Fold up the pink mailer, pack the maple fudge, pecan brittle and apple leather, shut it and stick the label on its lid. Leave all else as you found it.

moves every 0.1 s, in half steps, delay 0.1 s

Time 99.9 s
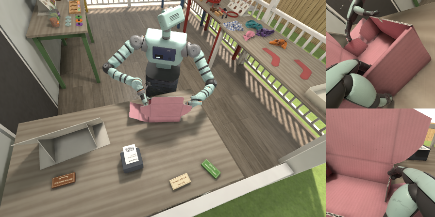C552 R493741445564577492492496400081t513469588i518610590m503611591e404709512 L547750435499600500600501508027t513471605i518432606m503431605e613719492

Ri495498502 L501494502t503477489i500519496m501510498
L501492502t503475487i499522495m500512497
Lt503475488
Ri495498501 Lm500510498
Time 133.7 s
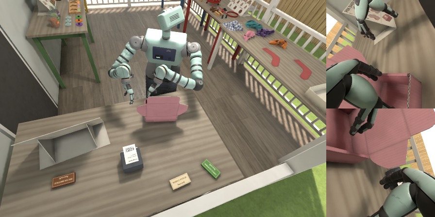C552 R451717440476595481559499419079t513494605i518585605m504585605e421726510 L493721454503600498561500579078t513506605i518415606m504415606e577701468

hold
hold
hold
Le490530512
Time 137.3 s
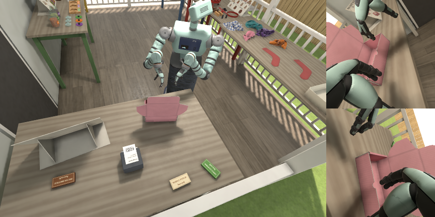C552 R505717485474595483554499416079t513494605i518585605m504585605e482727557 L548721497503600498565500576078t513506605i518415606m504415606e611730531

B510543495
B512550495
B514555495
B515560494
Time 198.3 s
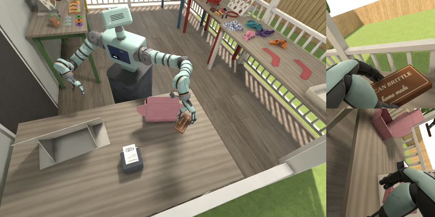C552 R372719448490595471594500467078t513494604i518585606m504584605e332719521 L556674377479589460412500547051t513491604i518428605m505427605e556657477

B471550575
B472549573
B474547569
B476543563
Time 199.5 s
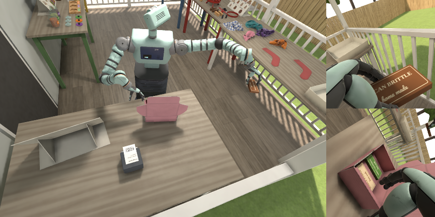C552 R465719441502595469600500507078t513494604i518585606m504584605e398719491 L662674450497589455400500508051t513491604i518428605m505427605e621657541

hold
hold
hold
hold
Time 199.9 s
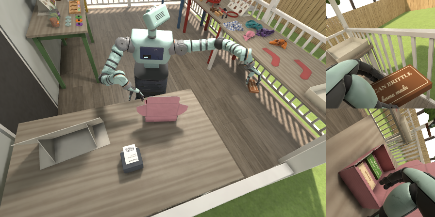C552 R465719441502595469600500507078t513494604i518585606m504584605e398719491 L662674450496589455400500508051t513491604i518428605m505427605e621657541

R496498502502502499500 L490498503500502500500
R489498501509510495500 L462508501500510500500e508530507
R480498501513520491500 L434518502500520500500e515562512
R476498501517524489500 L416524507500526500500
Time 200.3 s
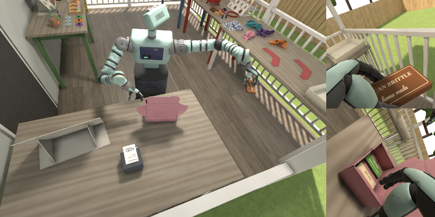C552 R462719441504597474600496499078t513494604i518585606m504584605e397719492 L654677449493589456401500516051t513491604i518428605m505427605e622664542

R473496500519524488500 L404524506500530500500
R473498500519524488500 L399526504500530500500
R473498500519524488500 L396528503501530502500
R475498499519526488500 L396530503501532502500
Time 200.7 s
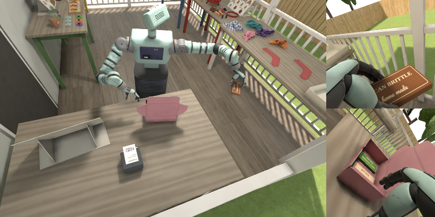C552 R458719441508599486598490482078t513494604i518585606m504584605e393719494 L635682450485589458406501534051t513491604i518428605m505427605e624672545

R475498499519526488500 L398530502501532502500
R474498502519524488500 L398528502499532503500
R474498502517522489500e487504513 L396528503501532502500
R485498501512514494500 L396528503501534502500
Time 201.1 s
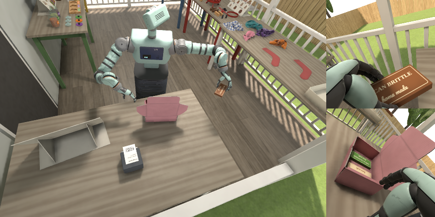C552 R452719441517599500590485459078t513494604i518585606m504584605e388719498 L609691450475590463419501558051t513491604i518428605m505427605e624677547

L398528502501534502500
R499498503500502500500 L400530501501532502500e499502485
L397528500499530503500e497504472
Re498506496 L396528499499530503500e497496468
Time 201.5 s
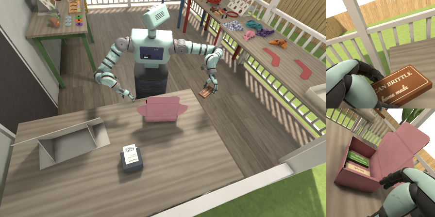C552 R451719441517598501589485457078t513494604i518585606m504584605e388719498 L587697450467590471434500576051t513491604i518428605m505427605e624677543

L396530494500530500500e494498456
L398528493500530500500e490514445
L400530492499528503500e484542434
L400532488499528503500e479560428
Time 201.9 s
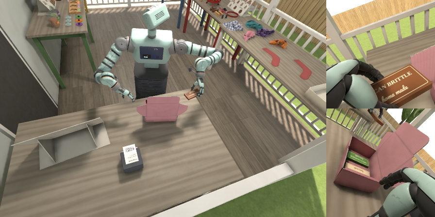C552 R451719441517598501589485457078t513494604i518585606m504584605e388719499 L567704449462590478450500587051t513491604i518428605m505427605e622678535

L397530483499528503500e467562421
L397530483501526502500e459562420
R499498503 L397528483500524500500
L399530482498524501500
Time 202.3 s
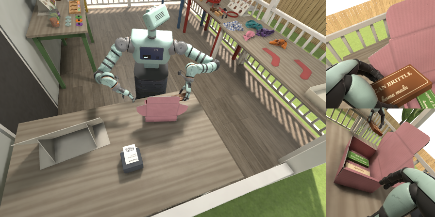C552 R451719441517598501589485457078t513494604i518585606m504584605e388719498 L542712445458590487470500595051t513491604i518428605m505427605e613694513

L400530479498524501500
L402532478498524501500
L404536479498522501500
L427548485498516501500
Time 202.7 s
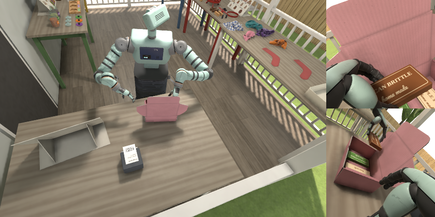C552 R451719441517598501589485457078t513494604i518585606m504584605e388719498 L520720440456590494487500599051t513491604i518428605m505427605e599705500

L456558493498510501500
L479542499
L494514501500502500500
hold
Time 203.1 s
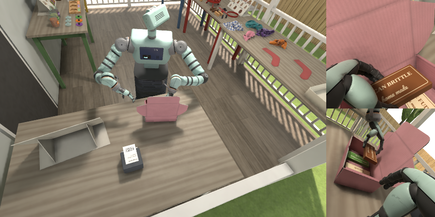C552 R451719441517598501589485457078t513494604i518585606m504584605e388719498 L514729438456589496492500600051t513491604i518428605m505427605e594711499

hold
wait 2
R504498503 L501498502
hold
L501498502i499517498m500504499
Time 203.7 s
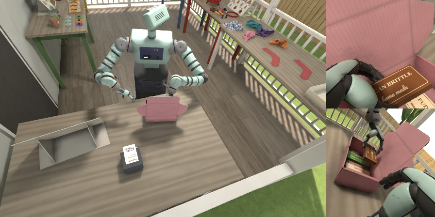C552 R451719441517598501589485457078t513494604i518585606m504584605e388719498 L514729438456590497492500600051t513491604i518428605m505427605e594711499

hold
hold
L501532502
L501566502
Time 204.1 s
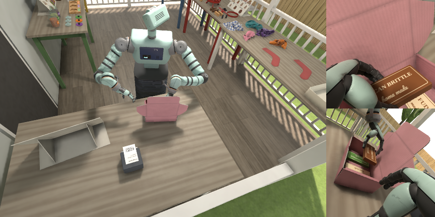C552 R451719441517598501589485457078t513494604i518585606m504584605e388719498 L514729438456590497492500600051t513491604i517429605m505427605e594711499

L499570503
L500562504
L500546504
L501530502
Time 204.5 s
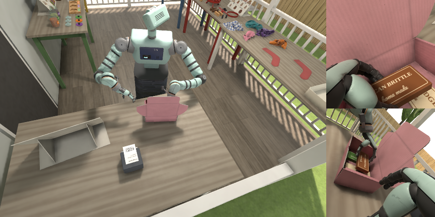C552 R452719441517598502589485457078t513494604i518585606m504584605e388719498 L514745439456590497492500600051t513491604i517429605m504427605e593720505

L501516502
hold
hold
hold
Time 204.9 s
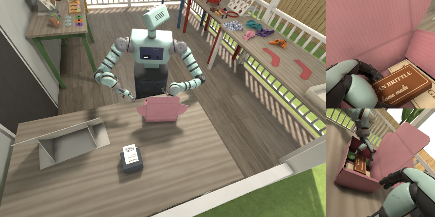C552 R451719441517598501589485457078t513494604i518585606m504584605e388719498 L514748438456590496492500600051t513492604i517429605m505428604e593721506

R528500493497484504500t500505500i500496500m500495500
R553502485495470507500t500511500i500490500m500489500
R562504480496466509500t500511500i500490500m500489500
R564506481496466509500t500510500i500491500m500489500 Lt501480498
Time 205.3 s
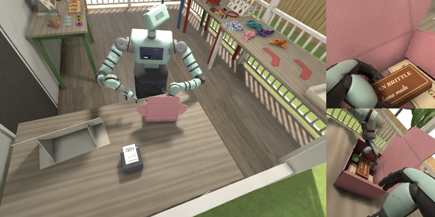C552 R459720439514599502595487471064t513501605i518578606m504578606e392718493 L514748438456590496492501600051t513492604i517429605m505428604e593721506

R570512483494466510500t500503500i500497500m500495500e570488456
R576520482494468510500t500504500i500497500m500496500e577490461
R580536484495472512500t500503500i500498500e579494469
R575554489496476511500e576504482
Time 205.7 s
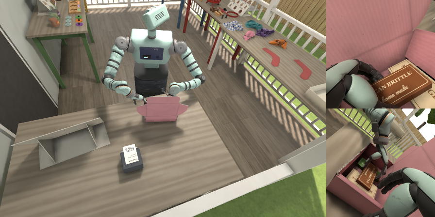C552 R475724434505600501600495497051t513507605i518572606m504570606e407714483 L514748438456590496492501600051t513492605i517429605m505428604e593721506

R549574495497486508500t500502500i500497500e555522502
R521586498497494504500i500500499m500498500e531538520
R503576501t500508499i500496499m500496499
R494560501t500499500i500501500m500499500
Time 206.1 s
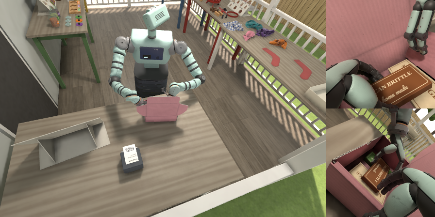C552 R484741433500600501600500507047t513509605i518570605m504569606e420718483 L514748438456589496492500600051t513492605i517429605m505428604e593721506

R489544501t500499500i500499500
R489532501t500497500m499502500
R492520502
hold
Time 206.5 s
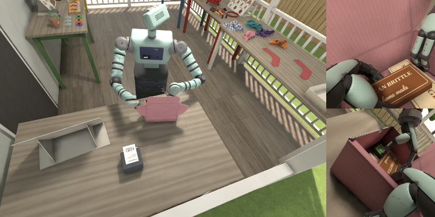C552 R482751433500600500600500507046t513510605i518569605m503569605e420723487 L514748438456589496492500600051t513492605i517429605m505428604e593721506

hold
hold
Rt500505500i500495500m500495500
R500500500i500499500
Rt500505500m501500500
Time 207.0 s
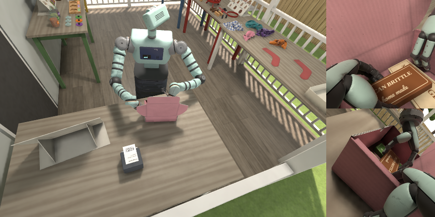C552 R482751433500600500600500507043t513512605i518567605m503567605e420723487 L514748438456589496492500600051t513492605i517429605m505428604e593721506

Rt500504500i500502500m500502500
R498498501499500498500t500504500
R498498501500500496500t500504500m500501500
R498498501501500493500t500504500
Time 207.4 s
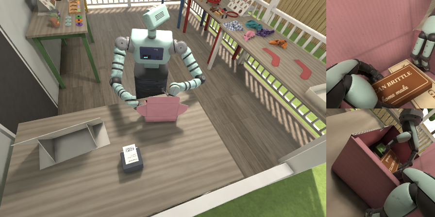C552 R482751432502600500600498506039t513517605i518569605m503569605e420724487 L514748438456589496492500600051t513492605i517429605m505428604e593721506

R496496502501500488500t500504500
R496494502500500487500t500504500
R498494501500500487500t500504500
R498496501502500486500t500504500
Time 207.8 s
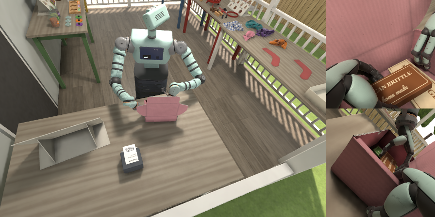C552 R482750432511599501599489506035t513522605i518569605m504569605e419725489 L514748438456589496492500600051t513492605i517429605m505428604e593721506

R496496502503500487500
R498496501501500493500t499503500
R500496500500500500500t499503500
R501500502499500512500
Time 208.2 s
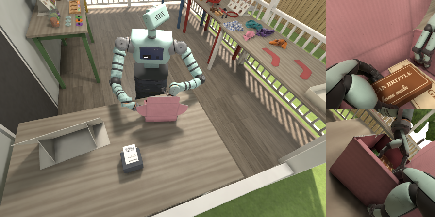C552 R482750432517598502598483506032t513525605i518569605m504569605e418726490 L514748438456589496492500600051t513492605i517429605m505428604e593721506

R504504503497500521500t500503500
R504504503497500521500t500503500
R503502501498500519500t500504500
R501500502
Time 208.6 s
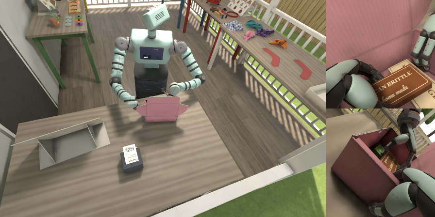C552 R482751433503600500600497507029t513528605i518569605m504569605e419724488 L514748438456589496492500600051t513492605i517429605m505428604e593721506

Rt500504499i500496500m500498500
Rt502514494i500489499m500494499
Rt503524488i500482497m500490498
Rt504526487i499482496m500491498 Lt500480497i499516498
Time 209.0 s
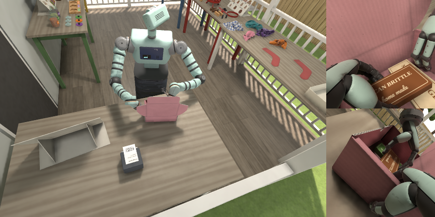C552 R481751433500600500600500506017t513533603i518562605m504564604e419723487 L515748438456590496492500600051t513492605i517429605m505428604e593721506

R503496501500500500500t503524488i499485497m500492499
Ri499486497
Rt503520490m500495499
Ri500487496m500496499
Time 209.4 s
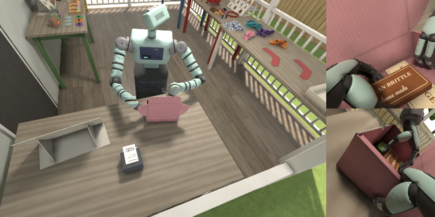C552 R482751432500600500600500506005t513540601i517557604m504558604e419723487 L515748438456590496492500600051t512492605i517429605m504427604e593721506

Rt502518491i501493500m500493501
hold
hold
Ri500492499m500493499
Ri500492499
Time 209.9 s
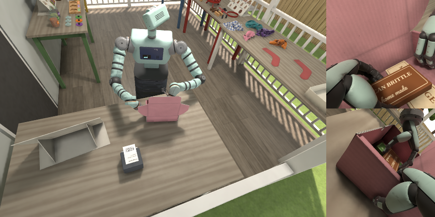C552 R482751432500600500600500506004t513540602i518557606m503557606e419723487 L515748438456590496492500600051t512492605i517429605m504427604e593721506

hold
Ri500493499
hold
hold
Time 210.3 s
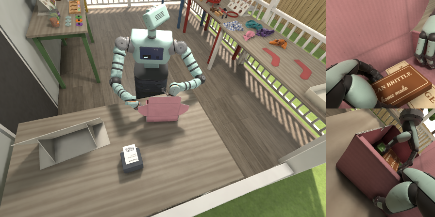C552 R482751432500600500600499506004t513540602i519557607m503557606e419723487 L515748438456590496492500600051t512492605i517429605m504427604e593721506

hold
R501498502500500496500
R499496503501500488500 Lt503480498
R499494503500500487500
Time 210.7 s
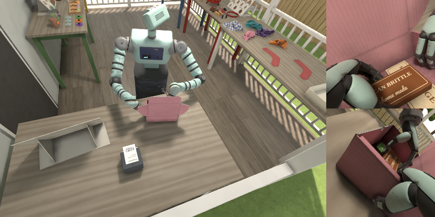C552 R482751432502600500600498506004t513540602i519557607m503557607e419723487 L515748438456590496492500600051t512492605i517429605m504427604e593721506

R499492503500500487500
R499492503502500486500
R498492501503500487500
R500490500502500490500
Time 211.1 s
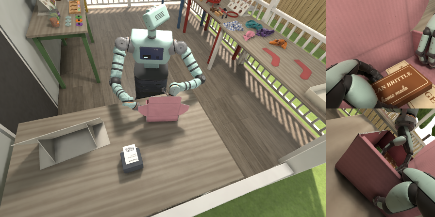C552 R481751433513599501599487506004t513540602i519556607m503556607e418726489 L515748438455589496492500600051t512492605i517429605m504428604e593721506

R501490502500500491500
Rt503520489i500495499m500495499
R499492503498500496500m500496499
R501494502498500505500e508498498
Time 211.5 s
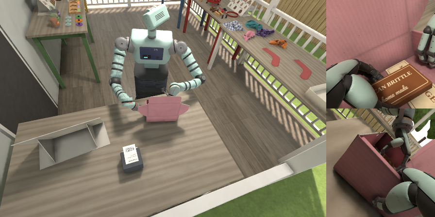C552 R482750432515599502599485506004t513538603i519555606m503555607e418726489 L515748438455589496492500600051t513492605i517429605m505428604e593721506

R501498502500500513500
R504500503499500516500
R504502503498500519500i500494499
Ri500493499m500494498
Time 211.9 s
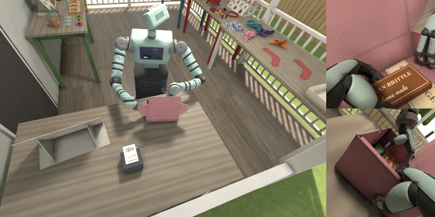C552 R482751432504600500600496506004t513540602i519556607m503557607e420724487 L515748438456590496492500600051t513492605i517429605m504428604e593721506

R501498502
hold
hold
Ri500493499
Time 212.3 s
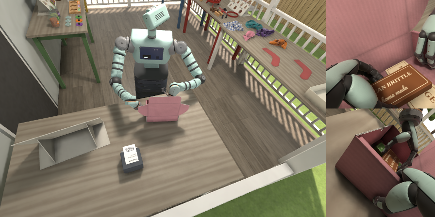C552 R482751432501600500600499506004t513540602i520556607m503557607e420723487 L515748438456590496492500600051t513492605i517429605m504428604e593721506

hold
R501500502499500503500
R501506502
R501510502 Lt501480497i500515499
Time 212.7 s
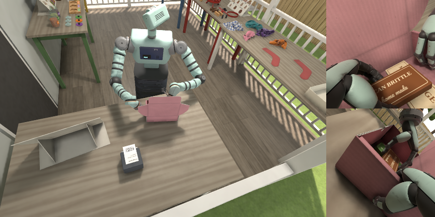C552 R482751432500600500600500506004t513540602i521556607m503557607e420723487 L515748438456590496492500600051t513492605i517429605m504428604e593721506

R501512502
R501516502
R501518502
R501518502
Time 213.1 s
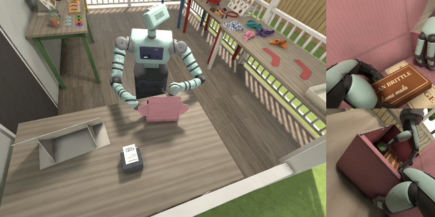C552 R482752432501600499600499506004t513541602i521557607m503557607e420724487 L514748439456590496492500600051t512491605i517428605m504427605e593721506

hold
R502514504
R502504504
R501498502
hold
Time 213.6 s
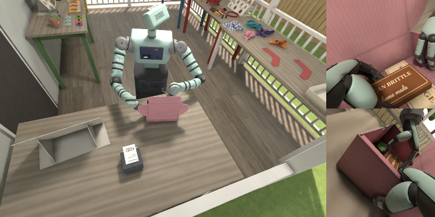C552 R482751432501600500600499506004t513541602i521557608m503558607e420724487 L514748439456590496492500600051t512491605i517429605m505427604e593721506

R502500504
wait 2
R501498502t501510495i499496499m500496499 L498498501t501489499i500509500m500502500
R501494502t500501500i500499500m500499500 Lt500499500i500501500m500501500
Rt500499500i500501500m500501500 Lt500501500i500499500m500499500
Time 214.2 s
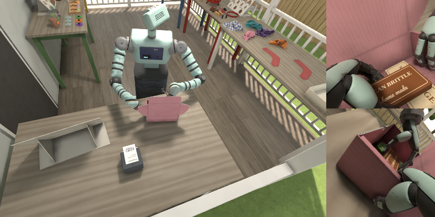C552 R482751432500600500600500506004t513541602i521558608m503558607e420723487 L514748439456590496492500600051t512492605i517428605m505427605e593721506

Rt500499500i500501500m500501500 Lt500501500i500498500m500498500
Rt500499499i500502499m500502499 Lt500501500i500498500m500497500
Rt500498499i500503499m500503499 Lt500502500i500498500m500497500
Rt500487501i499505499m500506499 L501498502t500510500i500493500m500492500
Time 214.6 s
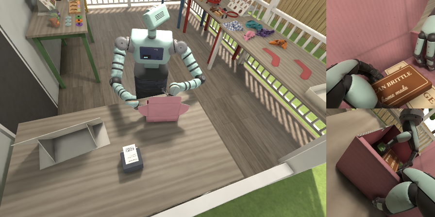C552 R482751432500600500600500506009t513538602i521559608m503560607e420723487 L514748438456590496492500600055t512494605i518426605m505425605e592721506

Rt500478502i498507499m501509499 Lt500508500m499494501
Rt500478503i498507499m501509499 Lm499497501
Rt500484501i498504499m501505499
Rm500500499
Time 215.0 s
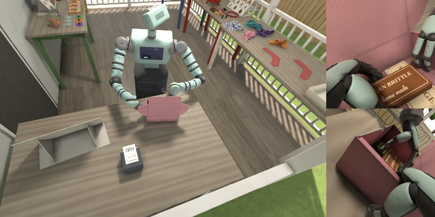C552 R482751432500600500600500506037t513518604i519567606m503569606e420723487 L515748438456590497492500600070t512502605i518420605m504419605e593721506

Rt500496500m500497499
R501494502t500497500m500498500 L499494503t500498500i500502500m500502500
R501464502t500492500i500506500m500505500 L499462503t501496501m500501500
R499428503t500488500i500511500m500511500 L500426500t500499500i500501500
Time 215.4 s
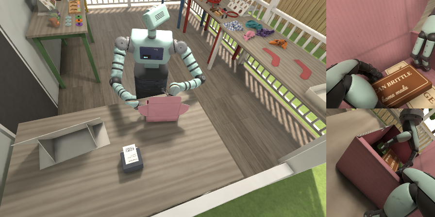C552 R482750432500600500600500506043t513512604i518567606m503568605e420723487 L514748439456590497492500600069t512502605i518420605m504420606e593720506

R492408502500504496500t500483500i500516500m500516500 L501406502t500496500i500502500m500501499
R485406501498510492500t500483499i499514500m500517500 L506396504497502499500t500490501i500506501m500503500
R474430502496518488500t500488499e470494502 L520396503494506496500t500501500i500501500m500501500
R463458503494524483500i500506499 L534400505489510496500i500499499
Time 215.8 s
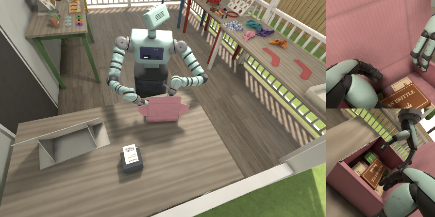C552 R480730432504600498600496500079t513493604i518585606m503585606e413716483 L516726439456590495493502600059t513495605i517424606m504422605e597708499

R458476501493528481500 L547404505486512494500i500497499m500499500
R458486501495530480500t500499500m500501500 L557414507482514491500
R459490503494530479500 L570438510479518490500
R458490501492530479500 L581466510475522490500e552488572
